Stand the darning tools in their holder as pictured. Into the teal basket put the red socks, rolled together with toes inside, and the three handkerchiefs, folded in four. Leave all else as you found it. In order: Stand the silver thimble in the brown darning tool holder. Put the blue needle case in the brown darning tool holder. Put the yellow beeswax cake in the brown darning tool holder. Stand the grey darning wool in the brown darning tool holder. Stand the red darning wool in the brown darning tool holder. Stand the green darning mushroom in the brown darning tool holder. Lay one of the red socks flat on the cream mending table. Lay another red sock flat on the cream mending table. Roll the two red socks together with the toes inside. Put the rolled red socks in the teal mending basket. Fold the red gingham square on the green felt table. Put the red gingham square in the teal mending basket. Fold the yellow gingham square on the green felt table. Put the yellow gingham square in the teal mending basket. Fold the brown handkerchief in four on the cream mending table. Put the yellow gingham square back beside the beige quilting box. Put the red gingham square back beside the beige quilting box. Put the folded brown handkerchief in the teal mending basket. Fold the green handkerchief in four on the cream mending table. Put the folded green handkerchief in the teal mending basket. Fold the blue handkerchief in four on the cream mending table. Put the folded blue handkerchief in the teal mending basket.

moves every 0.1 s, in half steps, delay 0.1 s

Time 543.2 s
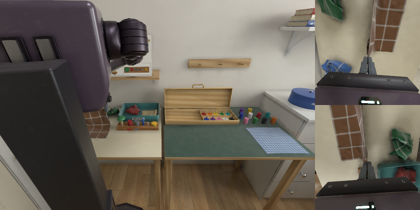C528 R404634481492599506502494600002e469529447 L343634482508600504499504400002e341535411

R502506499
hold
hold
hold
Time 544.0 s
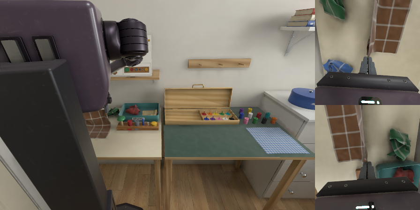C528 R404636482492599509502491600002e468530446 L343636483508599508499508400002e338537409

R502496496
hold
hold
hold
R505498488507502500500 L502500487509502499500
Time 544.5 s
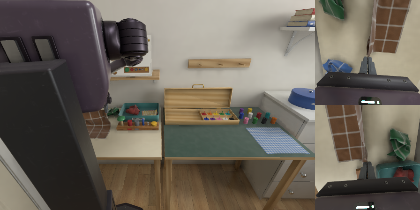C528 R404636482492599509502491600002e469530447 L343636482509599508500508400002e337537408

R504500475516504500500 L503500477516502500500
R504504460523506500500 L504502463523500500500
R506510450527506498500e513508499 L505508458528500500500
R506518448528506500500e500514496 L506518455531502498500
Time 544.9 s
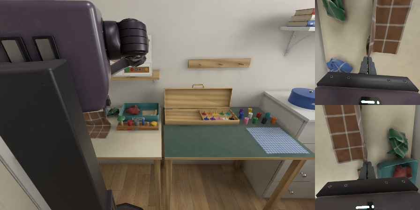C528 R404637476492597523505478597002e473531447 L343637477508597521499521402002e325540397

R506526448530506499500 L507526456531502498500
R506536448531508498500 L507534456531502498500
R506542450532508500500 L508542458533502497500
R505546453531506498500 L507546461531502498500
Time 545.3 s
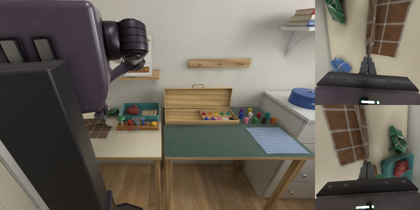C528 R405643464495589544510456589002e472536445 L344643468510590543498543410002e314543378

R505548458528506497500 L506550464530500499500
R505550465527506498500 L505550469528500497500
R505550469527504498500 L504550472528500497500
R504546472522502498500 L505546476522500498500
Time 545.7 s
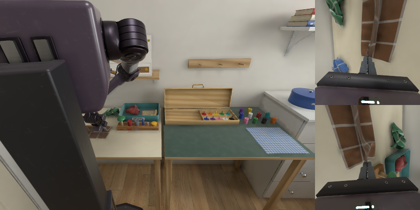C528 R406654456499578563513438577002e464547437 L345654461512578561499561421002e313549367

R503540477516502500500 L501540478516500500500
R504530486510502501500 L501530486512500500500
R502518492504500500500 L503520489507500500500
R501508495 L504510495
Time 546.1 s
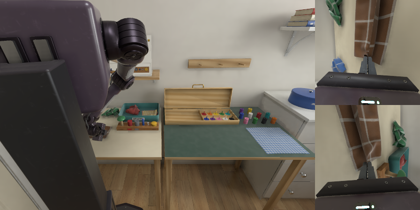C528 R406663452501571571513430570002e458555429 L345662457513571569499570429002e317555363

R501502497
hold
hold
R503498498503500501500
hold
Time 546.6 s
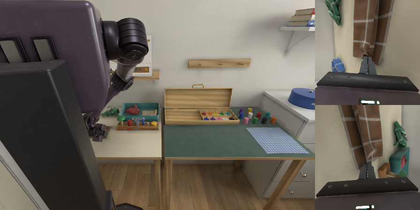C528 R406663452501571571513430570002e457556428 L345663457513571570499570429002e318556363

L502498499
L501500502
hold
hold
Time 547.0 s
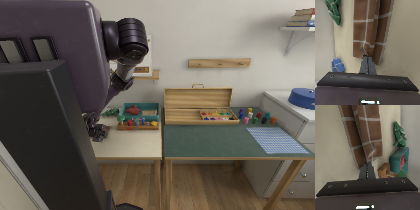C528 R406663452500570572513429569002e457556427 L345663457513571570499570429002e318556363

hold
R503500498 L501500495
R503502498e491498496 L498502489
R502504496 L499502487
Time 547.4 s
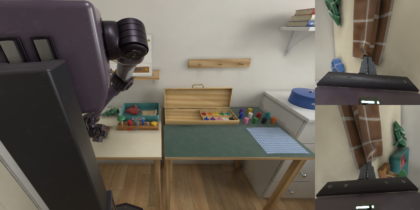C528 R406664452501570572513429569002e457556427 L345664457513571570499570429002e318556363

R502502496 L502502487
L502502492
hold
hold
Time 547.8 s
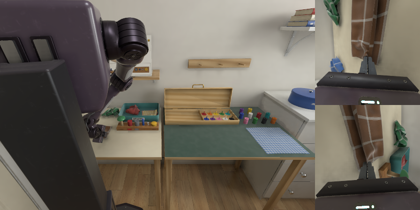C528 R406664451501570572513429569002e456556427 L345665455513571570499570429002e318556362

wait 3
R500498500
hold
hold
R503500498
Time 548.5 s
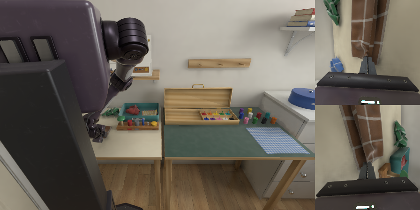C528 R406664452500570572513429569002e456556427 L345665455513571570499570429002e318556362

hold
R503496501500500500518 L502496499500500500518
R502492503 L502492503
R503492505 L501490506
R504492507 L501490506
L504494502
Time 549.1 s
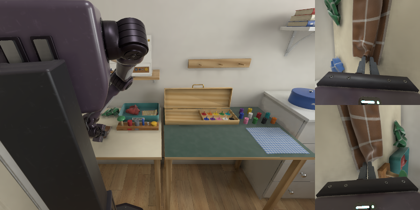C528 R406664452501570571513429569010e456555427 L345663456513571570499570429018e318556362

R503496501 L503496501
R502496492 L503496494
R503496485 L503496485
R503496477 L502496476
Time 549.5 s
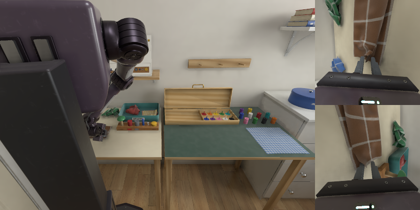C528 R406663453501570571513429569020e457555428 L345663456513571570499570429020e317555362

R503494473 L503492473
R502488471 L502488471e485486490
R502482471 L500482472
R502472476 L500470477
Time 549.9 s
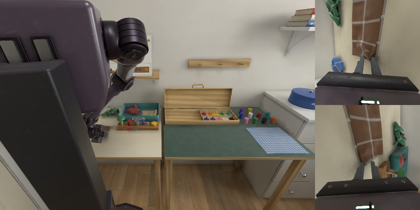C528 R406661447501570571513429569020e458556427 L345662451513571570499570429020e315553359

R502460480 L503458482
R503462489e512496509 L503462489
R501480495e500496504 L503480494
hold
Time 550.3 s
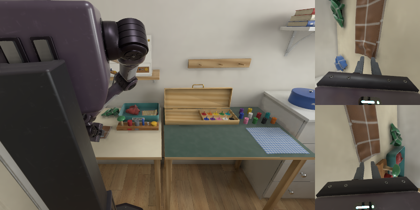C528 R406654443500570571513429569020e462556429 L345654447513571570499570429020e310548355

hold
hold
hold
R514466496500500500520 L511464498500500500507
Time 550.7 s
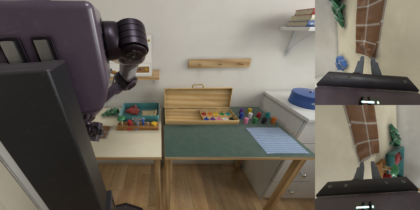C528 R406654443501570571513429569020e461556429 L344654447513571570499570429020e310547355

R526432496 L520430498
R537418499 L525416499
R541424499 L530424499
R529452502 L519452500
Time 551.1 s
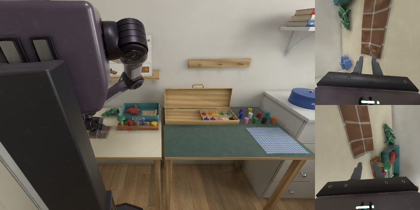C528 R410642443500570571513430570039e472556432 L348642446513571569499570429027e306541352

hold
R500498500
hold
L502498499
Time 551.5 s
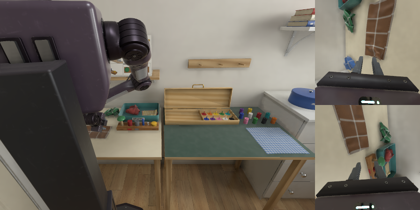C528 R413636443500570571513429570040e479558431 L350636447513571569499570429027e305539351

hold
hold
hold
R502498499
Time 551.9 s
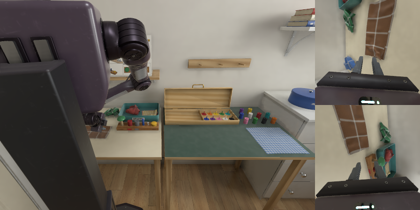C528 R413636443501570571513429569040e479558431 L350636447513571570499570429027e305539351

hold
hold
hold
R499498494498502501500
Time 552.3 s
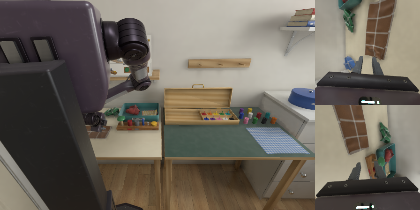C528 R413636443501570571513429569040e479558431 L350636447513571570499570429027e305539351

R493496488496504505500
R484496481491504508500
R475492478487506510500
R469490474484508512500
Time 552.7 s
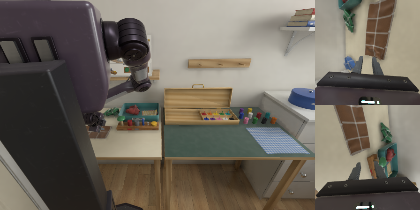C528 R411636441500573569516432572040e479559430 L350636447513571570499570429027e305539351

R462486471481510516500
R459480473481512518500e510518478
R458476476479512519500e517522474
R460472484477514523500e515524470
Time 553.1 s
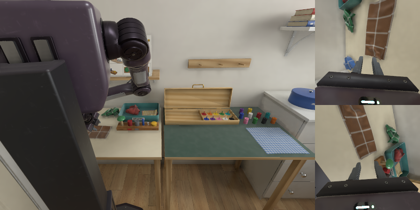C528 R403633435496581558529445578040e480564425 L350636447513571570499570429027e305538351

R461466493476518526500e514526469
R466462506479520527500e517526462
R473460518479520527500e518524459
R486460531481522527500e521524457
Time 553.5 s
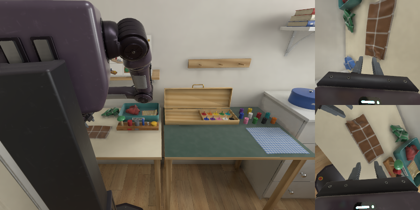C528 R394626434488589544548466581040e484570417 L350636447513571570499570429027e305539351

R500462544483524526500e522522455
R517464557486526524500e524520454
R534468566491528524500e525518453
R552474572493530520500e527516451
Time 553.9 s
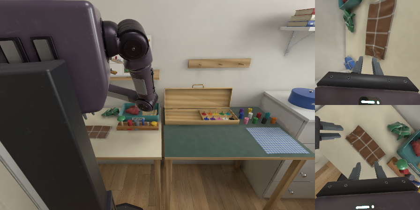C528 R393618444477591535566488574040e489575406 L350636447513571570499570429027e305538351

R567480574497530518500e526512450
R581484575499530514500e527508451
R596490571502528511500e526506454
R604492566503528510500e526504457
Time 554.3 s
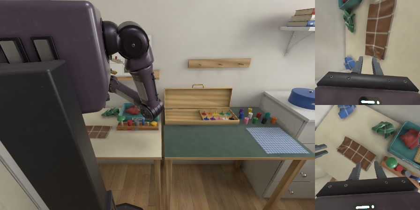C528 R407614460473589537582501557040e495579394 L350636447513571570499570429027e305538351

R609496559504526507500e525502460
R610498549505524501500e523500463
R605496540506522499500e523498468
R600498532505520497500e520496472
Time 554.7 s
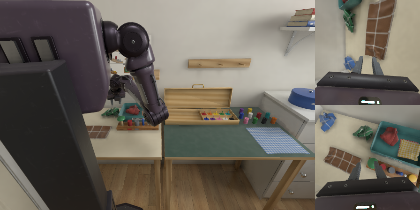C528 R430613474476587544591504540040e500579383 L350636447513571570499570429027e305539351

R589496524505518497500e518496475
R575496516505514497500e514496480
R558498512503510498500e511498487
R541498506503506498500e508498493
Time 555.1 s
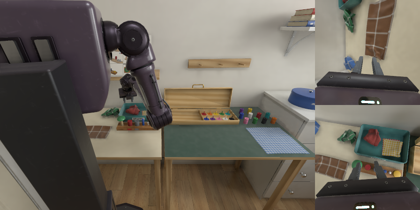C528 R449612479484585550596501528040e503579377 L350636447513571570499570429027e305538351

R523498503502504499500
hold
hold
hold
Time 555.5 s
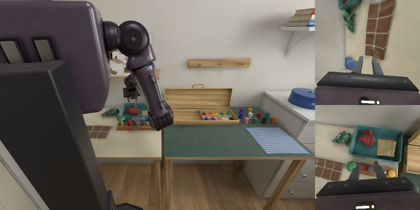C528 R455612481486585551597500525040e504579375 L350636447513571570499570429027e305539351

hold
L503498498
L510498501501500497500
L525496506498502489500
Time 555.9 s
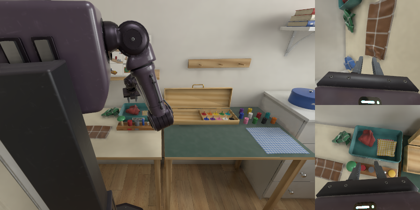C528 R454612481487585551597500525040e504579375 L350636447513571570499570429027e305539351

L544494511498504480500e508514505
L560488516494506471500e511522503
L574484515492508463500e514526504
L580476513488508456500e517530501
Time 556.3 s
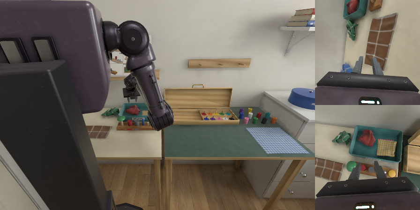C528 R454612481487585551597500525040e504579375 L360635450528569567509567427027e306541352

L583468507484508449500e521534499
L578458503482506446500e522536498
L571452498479506445500e525536495
L559446490476504444500e526536494
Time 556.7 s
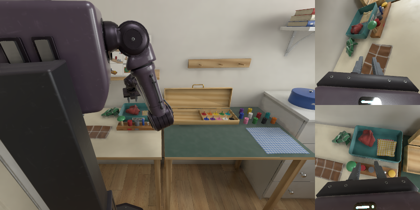C528 R454612481486585551597500525040e504579375 L378627452557560557529550418027e310548351

L545444485476504447500e525532492
L534446482476504451500e524530493
L523450484477502458500e521526492
L514456485482500466500e518520494
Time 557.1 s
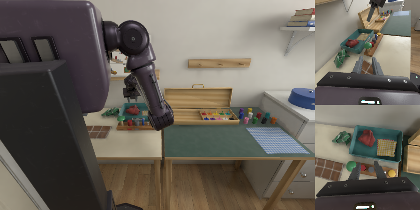C528 R454612481486585551597500525040e504578375 L386616449578543546541521411027e316555349

L507468489489500477500e513514495
L505482492494502485500e507508500
L502492496e503504505
R502498499
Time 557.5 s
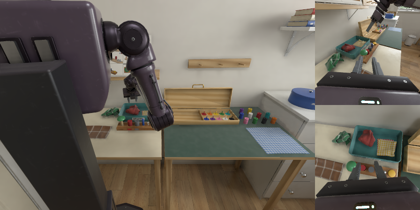C528 R454612481486585551597500525040e504579375 L388610447584534542543507410027e318558347

hold
hold
L501500497
R501508497e502508503 L501508497e501510502
R501524497e502524503 L501524497e501526502
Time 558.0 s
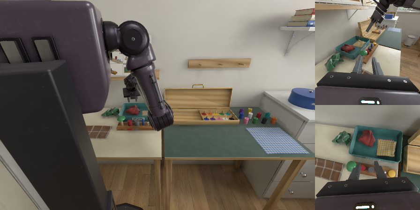C528 R454612481486585551597500525040e504579375 L388610447584534542542507410027e318558347

R502538499e502538503 L502538499e502540503
R502548499e505540504 L502548499e503544505
R502548499e506538503 L502548499e503544505
R502544499e504538502 L502542499e502542503
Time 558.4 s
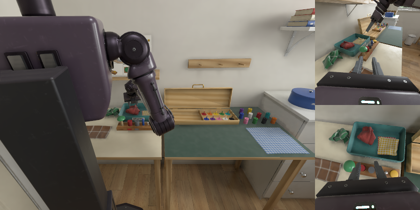C528 R454622481487585551597500525040e505585376 L388620447584534542542507410027e319566348

R501538497e499540503 L502538499e501540502
R501536497e497542502 L501536497e499540503
R501536497e497542502 L501536497e498540501
R501528497e488544500 L502528499e497538499
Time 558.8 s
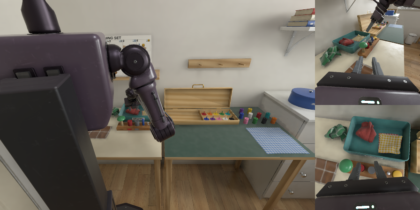C528 R454631481486585551597500525040e506594376 L388628447584534542542507410027e319575348

R502512499e487530501 L502512499e497524499
Re494510501
hold
hold
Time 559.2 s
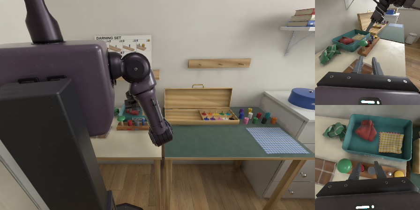C528 R454633481486585551597500525040e504600375 L388631447584534542542507410027e318580347

hold
B500500499
B506503492
B517508477
B530514461
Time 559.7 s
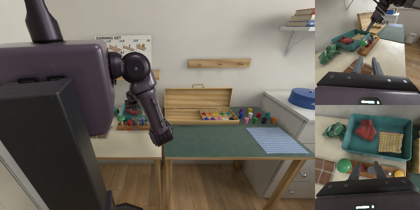C528 R455633481487585551597500524040e504600376 L388631448585534541541507409027e318580349

L497504506 B540518449
B544520444
B543519444
B538517451
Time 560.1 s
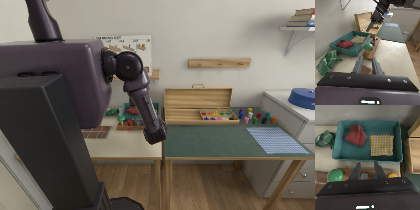C528 R463634491494585552599500510040e497600379 L392631467590534529528507404027e309580379

B528512463
B515507480
hold
hold
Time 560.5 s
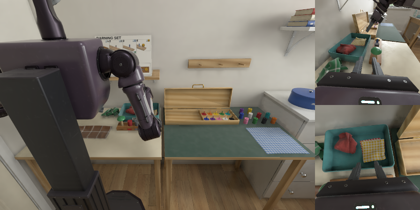C528 R472634498500585553600500499040e492600382 L398631483592534518517507402027e305579404

hold
hold
hold
hold
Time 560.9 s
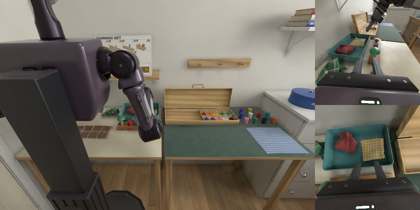C528 R472633496500585553600500499040e492600382 L398631481592534519517507402027e305579403

hold
hold
hold
hold
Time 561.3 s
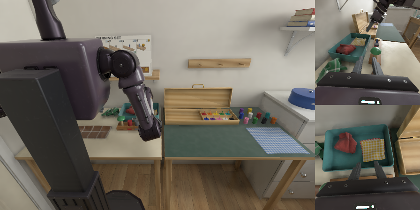C528 R471634497500585553600500499040e492600382 L398631482592534518517507402027e305580404

R505518532
R508538565
R511548577497500499500
R510552576496500500500
